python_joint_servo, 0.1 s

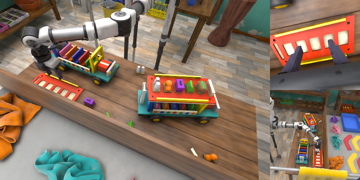R joints -2 95 94 59 84 90 127, 822 -307 107, -1 1 -100, 8 100 1, 58. Torso joints 624. Base. Camera 1186 201 721, -56 -12 -82, -30 95 6
arm.servo_j([-0.029, 1.653, 1.636, 1.032, 1.465, 1.568, 2.222])
arm.gripper.move(0.058)
torso.move(0.624)
base.move(0.000, 0.000, 0.000)

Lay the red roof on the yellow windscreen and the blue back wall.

arm.servo_j([0.053, 1.625, 1.652, 0.850, 1.483, 1.550, 2.323])
arm.gripper.move(0.078)
